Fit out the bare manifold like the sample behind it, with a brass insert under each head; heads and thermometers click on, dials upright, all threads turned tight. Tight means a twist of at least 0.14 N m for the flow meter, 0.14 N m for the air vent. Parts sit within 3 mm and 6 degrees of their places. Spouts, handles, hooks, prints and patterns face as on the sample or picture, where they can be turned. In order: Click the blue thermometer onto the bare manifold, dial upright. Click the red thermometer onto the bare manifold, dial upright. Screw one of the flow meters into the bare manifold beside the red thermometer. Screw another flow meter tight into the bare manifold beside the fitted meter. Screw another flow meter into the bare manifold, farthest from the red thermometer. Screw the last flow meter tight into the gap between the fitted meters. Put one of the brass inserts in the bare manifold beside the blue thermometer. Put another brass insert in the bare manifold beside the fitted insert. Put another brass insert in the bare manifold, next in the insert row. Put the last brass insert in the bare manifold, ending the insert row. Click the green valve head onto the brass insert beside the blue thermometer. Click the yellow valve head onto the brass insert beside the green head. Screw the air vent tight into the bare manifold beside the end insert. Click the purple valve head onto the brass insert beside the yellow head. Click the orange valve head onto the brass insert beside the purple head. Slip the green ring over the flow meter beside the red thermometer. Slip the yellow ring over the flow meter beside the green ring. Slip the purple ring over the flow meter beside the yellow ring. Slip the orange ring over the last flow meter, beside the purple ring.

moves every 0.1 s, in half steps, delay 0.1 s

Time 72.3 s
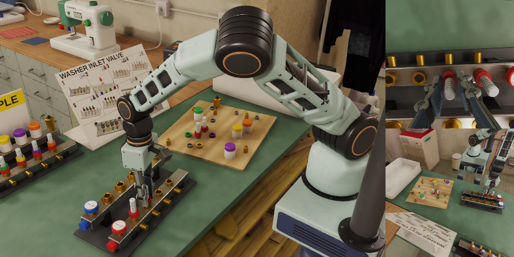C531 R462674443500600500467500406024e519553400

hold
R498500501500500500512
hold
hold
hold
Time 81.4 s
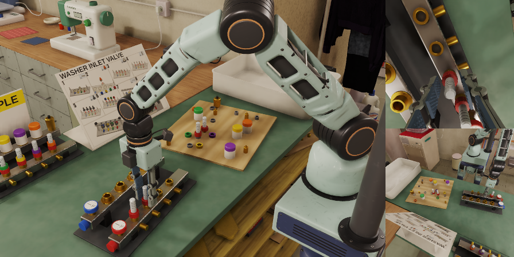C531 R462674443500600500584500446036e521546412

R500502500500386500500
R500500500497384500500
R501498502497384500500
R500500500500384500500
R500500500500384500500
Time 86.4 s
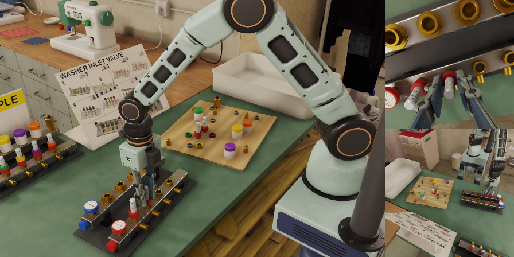C531 R463674443500600499564501577024e523543428

R498500501502616499500
R498500501503618497500
R498500501503616497500e491512450
R498500501503618497500
R498500501503616497500
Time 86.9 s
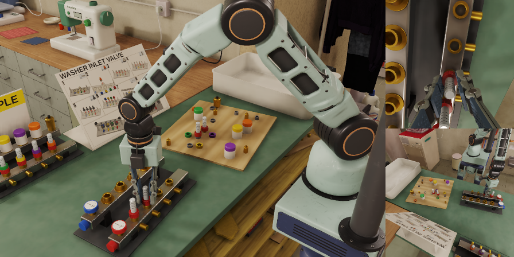C531 R462674443499600499598500478024e522544418

R498500501502616499500
R500500500502616499500
R500500500502618499500
R500500500502612499500
R500500500502594499500
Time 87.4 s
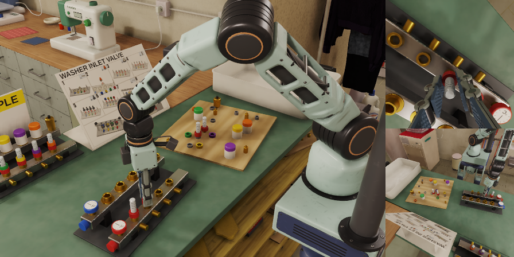C531 R462674443500600500514500401024e519550404

R500500500502568499500
R500500500500538500500
hold
hold
R500500500500500500516
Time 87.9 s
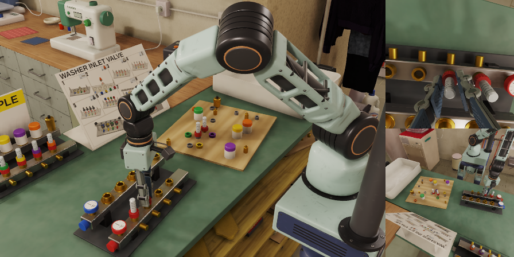C531 R462674443500600500483500401024e519551402

hold
hold
hold
R500498500
R500482500
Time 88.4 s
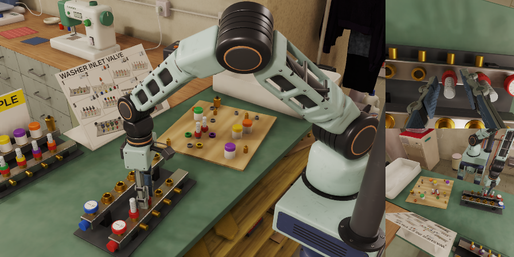C531 R462674443500600500483500401040e519551402

R500462500
R501442502
R501432502
R505434515
R511442531502496499500
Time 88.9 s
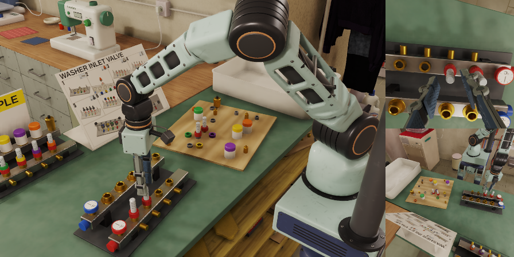C531 R463659444500600500483500401040e526545402

R523462560500478500500e512482529
R532482583499454498500
R537496595499430498500
R538500599500412500500
R539504601500406500500
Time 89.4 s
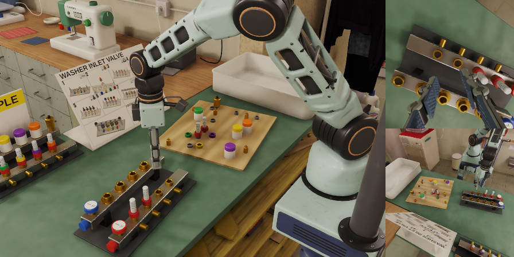C531 R470654463500600500524500403040e528541412

R538506599500406500500
R538508599500404500500
R538506599498404501500
R539506601498404501500
R539508601500404500500
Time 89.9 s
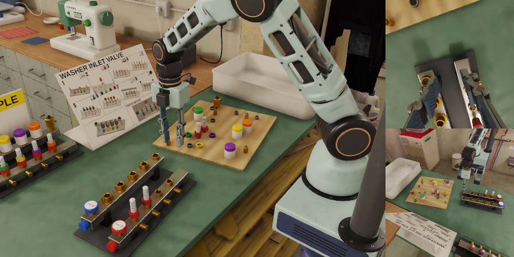C531 R481655491500600499591500458040e529538433

R538508599501404502500
R538506599501404502500
R538506602500404500500
R538506599500406500500e510522570
R538508599498406501500e513524570
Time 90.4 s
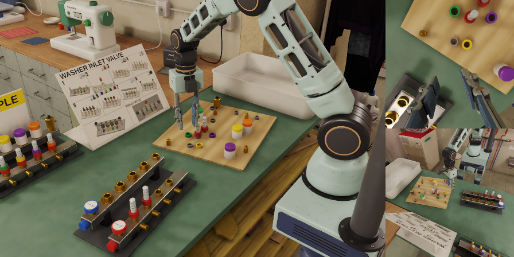C531 R491657519501600500589500545040e532541454

R539508601500404503500
R539510601501404502500
R538512599501404502500
R532518589501404502500
R530524577501406502500
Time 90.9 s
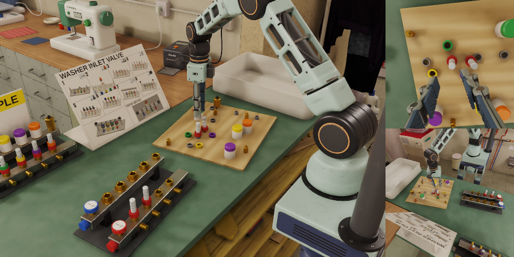C531 R502660546500600499520501598040e538549475

R520528551501422502500
R511528528501440502500
R504518510500466500500
hold
hold
